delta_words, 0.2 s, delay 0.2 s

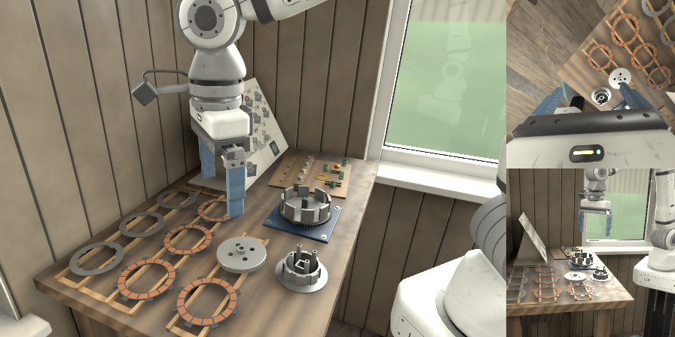R -45 234 421, 0 100 0, -40 0 92, 110. Base. Camera 507, 0 44 90, 100 -1 0

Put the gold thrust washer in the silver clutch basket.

R right 1 up 1 away 1 tipaway 0 B518503467
